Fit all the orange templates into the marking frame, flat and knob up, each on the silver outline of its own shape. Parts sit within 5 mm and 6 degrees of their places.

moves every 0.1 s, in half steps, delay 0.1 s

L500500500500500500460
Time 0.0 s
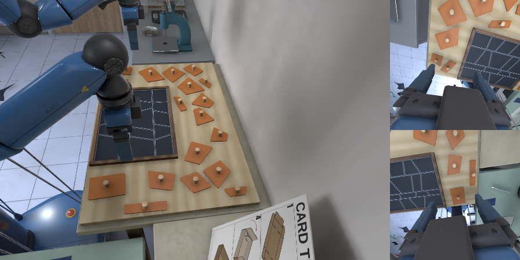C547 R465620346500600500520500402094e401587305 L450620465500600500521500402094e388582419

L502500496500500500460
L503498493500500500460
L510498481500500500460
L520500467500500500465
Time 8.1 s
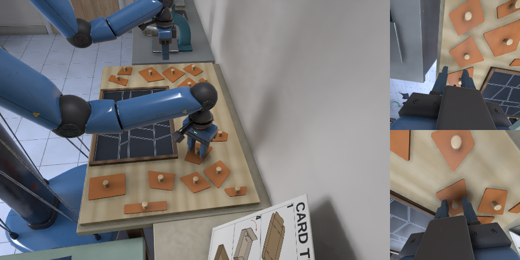C547 R511664374500600500583500444029e435604350 L476649489500600500515500401035e406611457

hold
hold
R500498500
R500488500 L502504501
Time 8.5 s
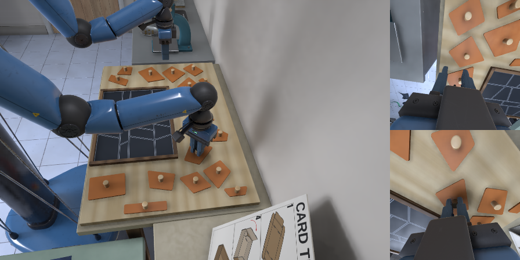C547 R511664374500600500583500444014e435604350 L476649489500600500515500401035e405611457

R497474501 L506508500500498500500
R492464508500504500500 L517516501500494500500
R484460517500510500500 L527524503500490500500
R464464544500520500500 L535522504500488500500
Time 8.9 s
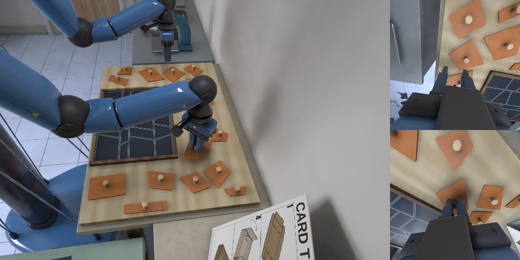C547 R508656377500600500579500439013e433605351 L480653489499600500520500402035e408610458

R442472571500534500500 L540514504500488500500
R423486595500546500500 L542508503500486500500
R411496608502552501500 L544502503501486498500
R405500612502552501500 L542498504501486498500
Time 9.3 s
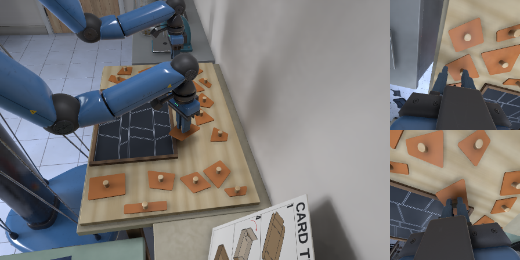C547 R494653395500600500558499418013e425608356 L489655490499600500529500404035e416605460

R407498613502554501500 L542498504501486498500
R407500613502554501500 L544498503500486500500
R408500611502554501500 L542498503500486500500
R411500608502552501500 L542500503501488498500
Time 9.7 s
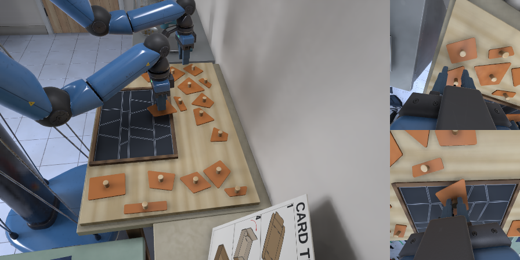C547 R473653420500600500520500402013e417609364 L498655491499600500539500408035e424599462

R418500602502548501500 L538500503501488498500
R431502586502542501500 L532500502500490500500
R446504566502532501500 L523504501500492500500
R464506544502522501500 L515506500
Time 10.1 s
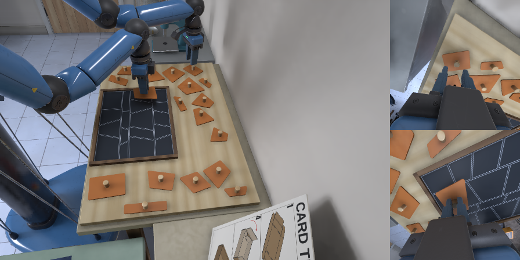C547 R458654438500600500489500401013e413606373 L505655491499600500546500411035e431594464

R479508524502512501500 L510506502501496498500
R491504511 L504504500
R498502504 L500504500
hold
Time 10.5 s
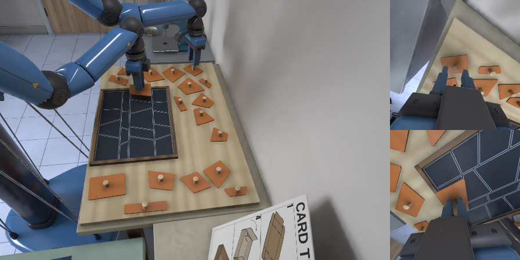C547 R455655442500600501484501401013e413606374 L507657492500600500547500412035e432593464

hold
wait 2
R498512499 L500512500
R499524497 L498524499
R501530498 L498528499
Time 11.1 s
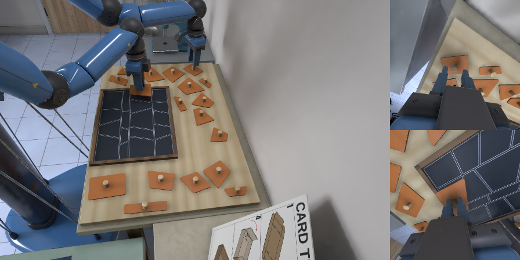C547 R455657442500600501484500401013e412606374 L506659492500600500547500412035e432593464

R500528500 L500528500
R498522504 L502520501
R498512506500500500521 L500510500500500500465
hold
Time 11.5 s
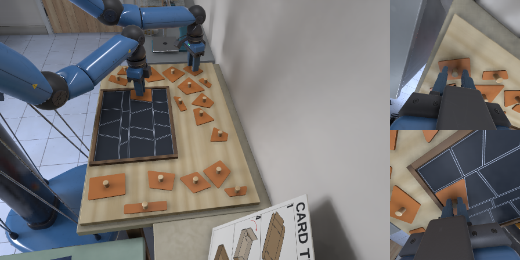C547 R455662442500600500484500401013e412606374 L507664492500600500547500412035e432592464

hold
L500500500
hold
hold
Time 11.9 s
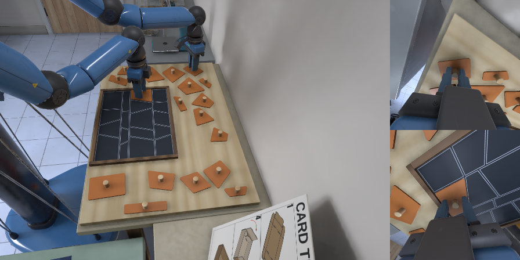C547 R455663442500600500484500401034e412606374 L506664492500600500547500412014e432592464

R500498500 L500498500
R500490500 L500488500
R503480499 L501474498
R508472497500496500500 L494464493500502500500
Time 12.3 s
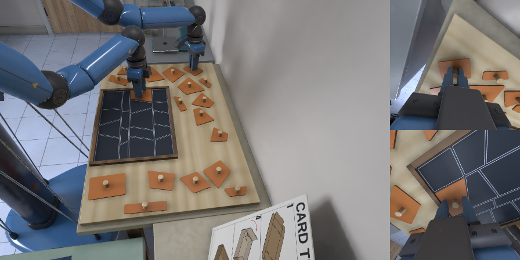C547 R455661442500600500484500401034e413606374 L506662492500600500547500412014e432592464

R518468493500486500500 L487460484500506500500
R547472481501464498500 L471464460500516500500
R577480467499442497500 L457472436500526500500
R599488455499426497500 L442486417499532502500
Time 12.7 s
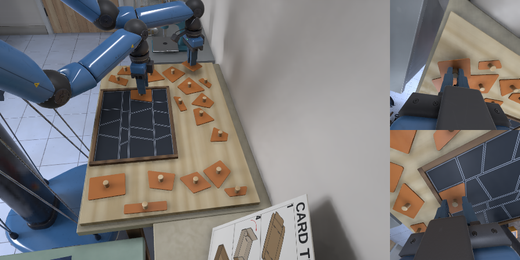C547 R463655439501600501504501400034e417605374 L502654486501600501540500408013e424600459

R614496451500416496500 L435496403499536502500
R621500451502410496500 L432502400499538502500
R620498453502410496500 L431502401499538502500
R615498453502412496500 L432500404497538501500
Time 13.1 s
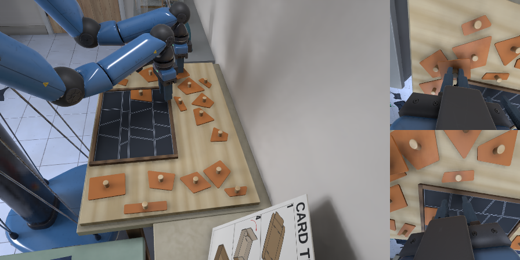C547 R488654429502600502562501422034e430599373 L488653465501600501514501401013e409610449

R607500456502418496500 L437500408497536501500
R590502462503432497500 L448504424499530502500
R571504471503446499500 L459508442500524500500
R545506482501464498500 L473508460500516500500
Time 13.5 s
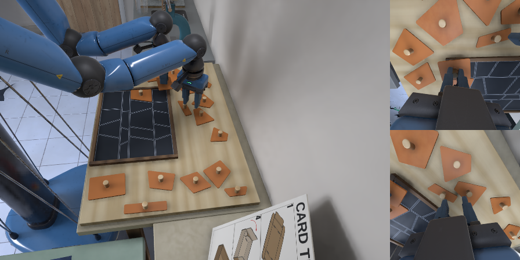C547 R509655419501600505594501467034e444589372 L476653447500600500489500401013e397615443

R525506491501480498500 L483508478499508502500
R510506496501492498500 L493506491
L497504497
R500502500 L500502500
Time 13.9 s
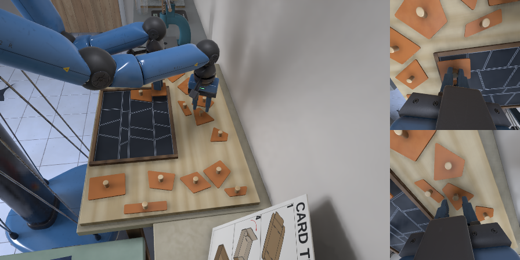C547 R514656418501600506598501481034e446587372 L473655443500600500484500401013e395615442

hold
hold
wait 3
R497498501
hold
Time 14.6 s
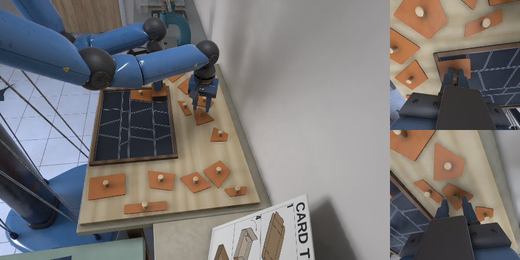C547 R514656418501600506598500480034e446587372 L473655443500600500484500401013e395615442

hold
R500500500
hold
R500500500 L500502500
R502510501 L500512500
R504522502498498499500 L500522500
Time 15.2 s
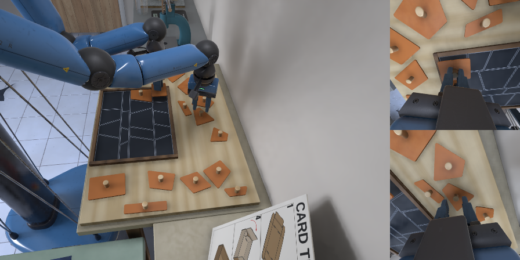C547 R514657418501600506598500480034e447586372 L473656443500600500484500401013e395615442

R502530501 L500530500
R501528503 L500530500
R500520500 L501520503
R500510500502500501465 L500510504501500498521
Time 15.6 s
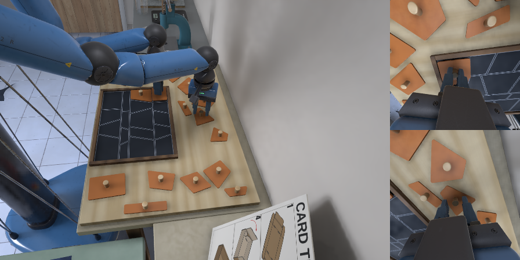C547 R515663418501600505598500481034e449583374 L473662443500600500484500401013e394616442

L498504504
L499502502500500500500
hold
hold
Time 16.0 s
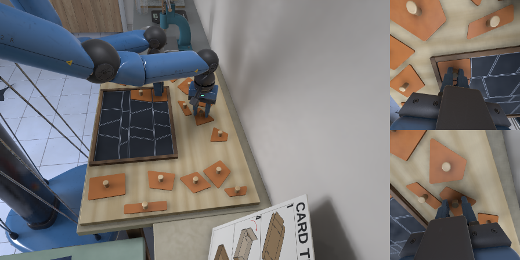C547 R515664418501600506598500481017e449583374 L473663443500600500484500401019e394616442

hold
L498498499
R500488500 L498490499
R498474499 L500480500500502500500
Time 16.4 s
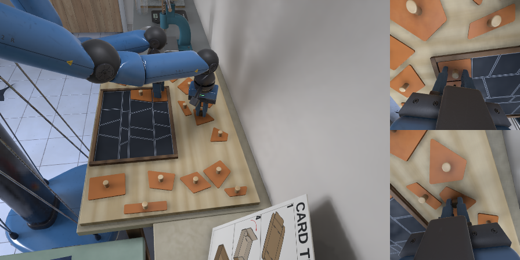C547 R515663418501600506598500481014e449583374 L473663444500600500484500401034e394616443

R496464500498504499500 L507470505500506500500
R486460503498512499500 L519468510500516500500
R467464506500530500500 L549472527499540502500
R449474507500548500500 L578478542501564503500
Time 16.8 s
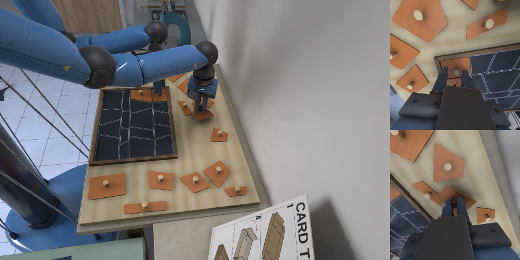C547 R511655419502600505595500470013e443590372 L478656447500600500468500405034e400614443

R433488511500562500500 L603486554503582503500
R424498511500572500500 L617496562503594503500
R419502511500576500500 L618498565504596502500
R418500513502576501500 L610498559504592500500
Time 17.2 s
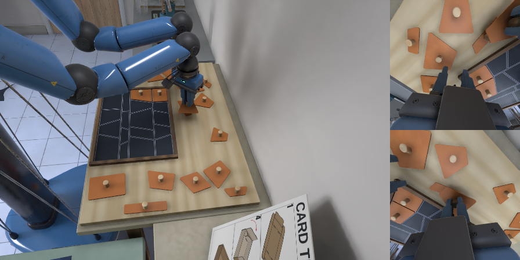C547 R498653421505600504573499432013e430601369 L499655458497600502421499438034e425602448

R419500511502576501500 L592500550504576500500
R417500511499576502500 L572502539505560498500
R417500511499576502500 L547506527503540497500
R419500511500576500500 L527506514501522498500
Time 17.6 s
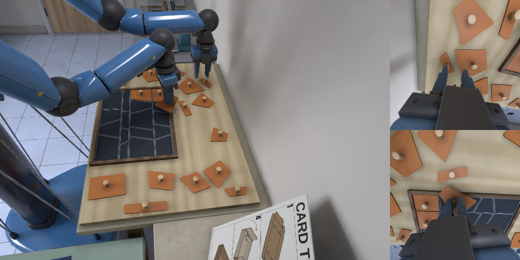C547 R480653423506600501524499403013e419607367 L518655468499600505401500486034e441586453

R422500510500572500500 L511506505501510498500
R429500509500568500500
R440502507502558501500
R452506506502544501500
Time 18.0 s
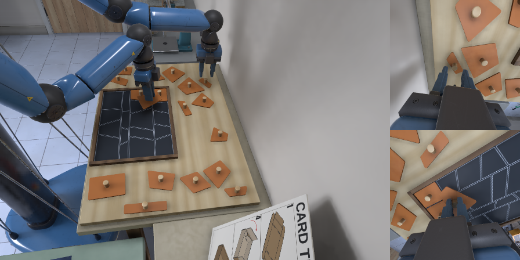C547 R464653426506600498472499404013e411610365 L520656469500600506400500493034e442584453

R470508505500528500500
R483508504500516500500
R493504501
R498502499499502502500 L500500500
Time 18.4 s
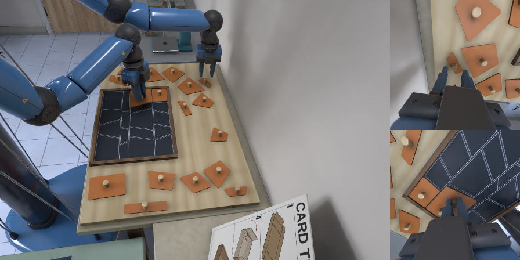C547 R458655427506600497454500411013e409611364 L520656469500600506400500493034e442585453

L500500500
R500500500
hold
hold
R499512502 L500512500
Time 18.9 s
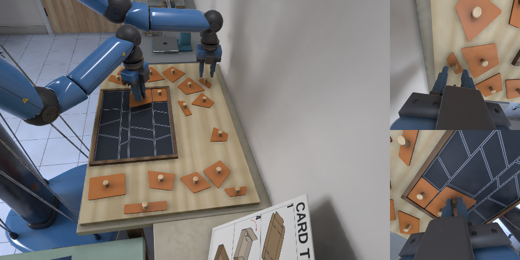C547 R458655427505600497454499411013e409611365 L520656469500600506400500493034e442585453

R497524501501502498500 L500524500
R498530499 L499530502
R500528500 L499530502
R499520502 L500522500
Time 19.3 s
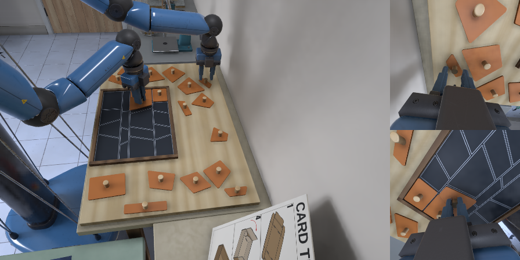C547 R458661427506600497453500412013e408611364 L520663469500600506400500493034e444582454

R500512504500500500521 L500512500500500500465
hold
L500500500
R499502502
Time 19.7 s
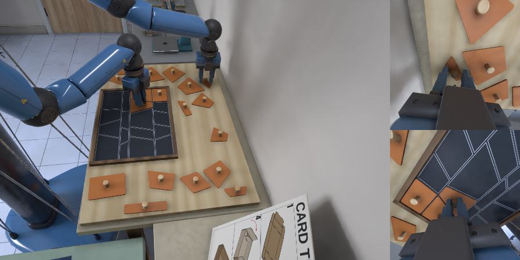C547 R458663427506600497453500412034e408611364 L520664469500600506400500493029e445580454

hold
hold
R500496500 L498498499
R500488500 L498486499
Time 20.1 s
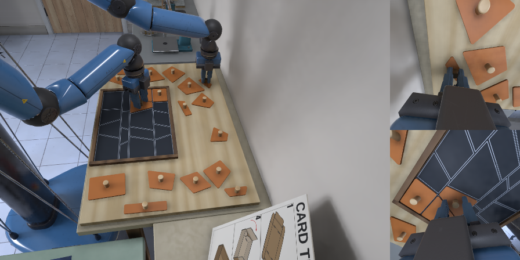C547 R458663427506600497453500412034e408611364 L520664469500600506400500493014e445581454

R501480498 L499474497
R501474492500502500500 L497464492500494500500
R502470479500506500500 L486460481500486500500
R506472450501514503500 L466464453500464500500
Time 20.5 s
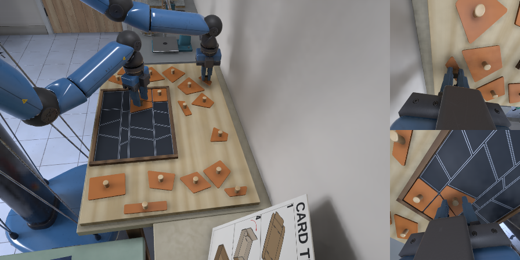C547 R458657425506600497451500413034e408612363 L519657467500600506401501488013e441587452

R512480420501520503500 L445474425500442500500
R518490395502528501500 L429486401499426502500
R520496380502532501500 L418494385499416502500
R520500376499532502500 L413500381499410502500
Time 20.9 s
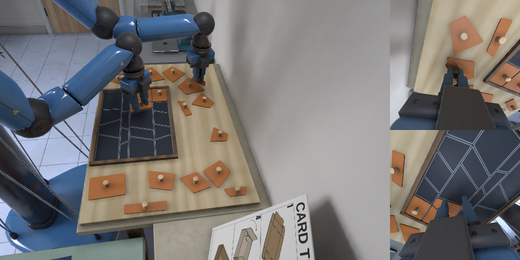C547 R461654408504600498437501422034e404616351 L507653451498600505415501447013e426601443

R522502377499534502500 L413502381499408502500
R522502377500534500500 L415502382499408502500
R522500377500534500500 L415502382499408502500
R521500379500534500500 L416502384497410501500
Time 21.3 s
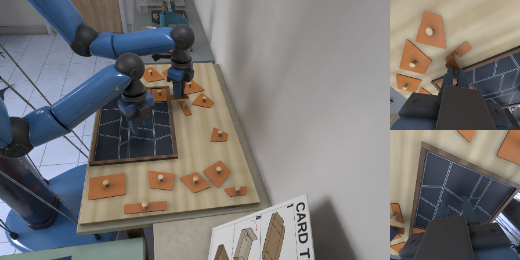C547 R466654377502600498418501443034e398618341 L486653422495600502476501403013e412609435

R520502380502532501500 L418502385497412501500
R520502380502532501500 L420500386499414502500
R522500381500532500500 L420500386499414502500
R522500386500530500500 L421502389497416501500
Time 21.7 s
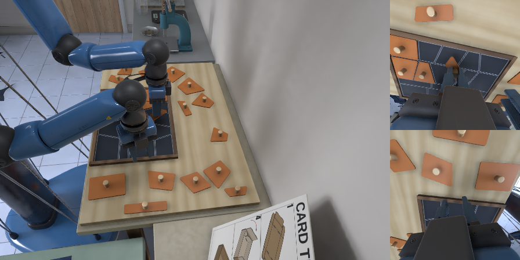C547 R470655351501600500406501465034e394618337 L468653397495600499540501408013e400613430

R521502387500530500500 L423502394497418501500
R518504401499526502500 L435502407499428502500
R516506422499520502500 L448506424500442500500
R511506448498514499500 L463508448498460499500
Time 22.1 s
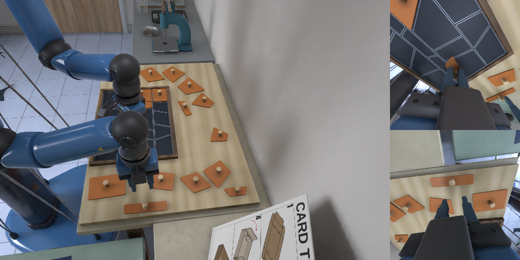C547 R474655332500600501402500482034e397618335 L455654379496600496578501438013e394614426

R507508468498508499500 L478510471497476501500
R504508486498504499500 L490508487499488502500
L497504497500496500500
R500502500
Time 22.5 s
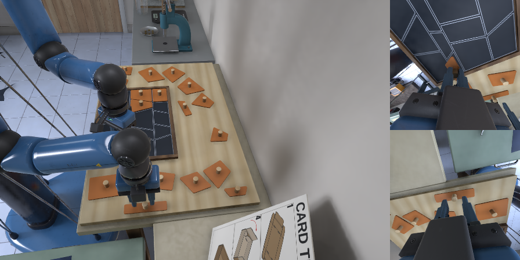C547 R475657326501600501401501487034e397618334 L451655373497600495587501451013e393614425

L500500500
hold
hold
R502512501 L501512498
R504524502 L501524498
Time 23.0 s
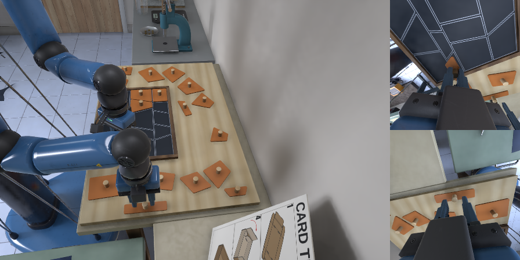C547 R475657325501600500401501487034e397618335 L451656373497600495587500451013e393614425

R502528501 L500530500
R500526500 L498530499500498500500
R500518500 L499522497
R500510500500500500465 L500512496500500500521
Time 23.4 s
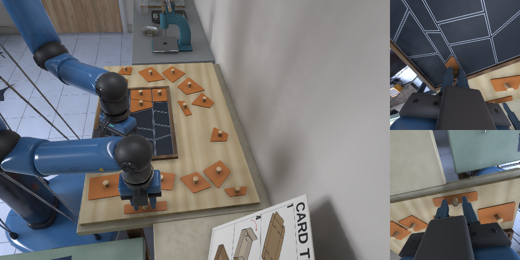C547 R475663326500600500401500487034e397618335 L451662373497600495588501452013e392615426

R500504500
hold
hold
L501502498
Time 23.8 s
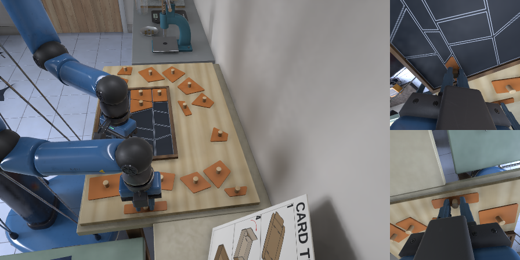C547 R475664326500600500401500487014e397618335 L451663372497600495588501452032e392615426

hold
R499498502 L500498500
R499488502 L500490500
R499474502 L499480502
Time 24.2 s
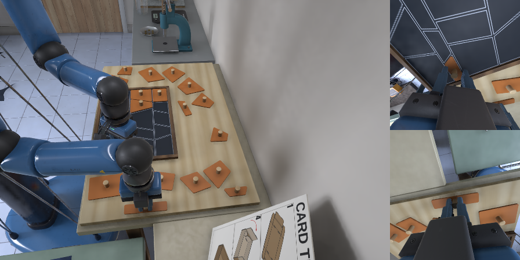C547 R475664326500600500401500487013e397618335 L451663372497600495588501452034e392614425

R497464507500496500500 L501472509500504500500
R493460521500492500500 L502468520500514500500
R485464552500478500500 L502472551500532500500
R474472582500464500500 L505480585501550498500
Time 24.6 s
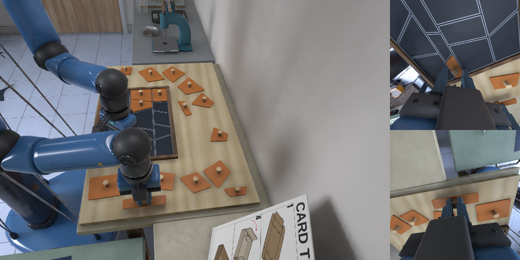C547 R474656329501600500402501482013e396618335 L452657375496600495583500445034e392615427

R465484609500454500500 L508488610501564498500
R460496626502448501500 L509496623503574499500
R458500630502444501500 L510500630503578499500
R460500631502444501500 L510500630503578499500
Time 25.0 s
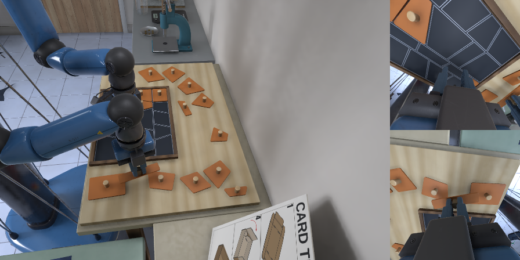C547 R466653357501600500417500444013e392618337 L454655404496600498540500408034e386617436

R460500631502444501500 L510500630501580498500
R459500633502444501500 L510500630502580496500
R459500633502444501500 L510502630502580496500
R459500633501444503500 L512500631501580498500
